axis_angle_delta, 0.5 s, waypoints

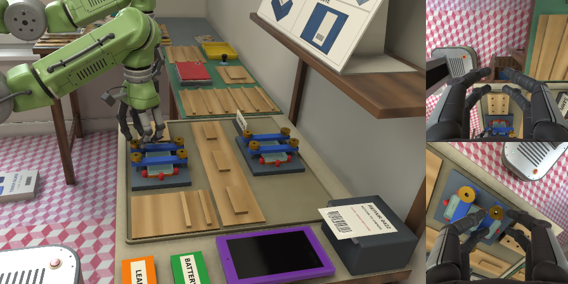R 470 -70 68, 0 1 -100, -58 81 1, 35, tips 18 -27 147, 18 24 146, -18 22 146, -18 -22 146. L 500 217 121, 0 0 -100, 100 -4 0, 21, tips 19 19 147, 18 -18 146, -18 -18 146, -18 18 146. Base. Camera 461 -825 512, 21 83 -52, 98 -21 5

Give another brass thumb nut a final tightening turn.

right position: 2.1 -1.3 1.6; rotation: 0.00 0.00 -1.00 7.0; gripper: 3.1; thumb: 0.0 0.3 0.0; index: 0.0 -0.1 0.0; middle: 0.0 0.1 0.0; ring: 0.0 -0.1 0.0
left position: 0.0 0.0 0.0; rotation: 0.71 -0.71 0.02 0.2; gripper: 2.0; thumb: 0.0 0.0 0.0; index: 0.0 0.0 0.0; middle: 0.0 0.0 0.0; ring: 0.0 0.0 0.0
base: 0.0 0.0 0.0
